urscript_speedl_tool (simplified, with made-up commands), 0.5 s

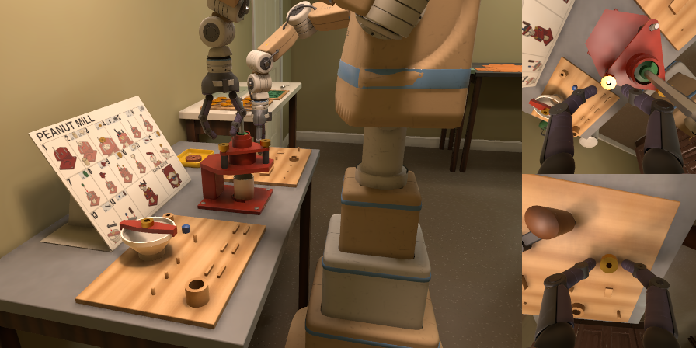R -9 447 1383, 0 100 0, 15 0 99, 38, tips 0 -28 146, 0 27 147. L -100 265 956, 0 100 0, 90 0 44, 35, tips 0 26 146, 0 -26 146. Base. Camera 478, -1 37 93, 100 2 0

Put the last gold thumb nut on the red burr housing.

right: speedl(in_tool([0.000, 0.000, 0.000, 0.00, 0.00, 0.00]), a=5)
right: rq_move(188)
right: set_thumb([0.000, 0.012, 0.000])
right: set_index([0.000, -0.011, 0.000])
left: speedl(in_tool([-0.003, -0.005, -0.005, 0.00, 0.00, 0.00]), a=5)
left: rq_move(156)
left: set_thumb([0.000, 0.025, 0.000])
left: set_index([0.000, -0.025, 0.000])
set_base([0.000, 0.000, 0.000])
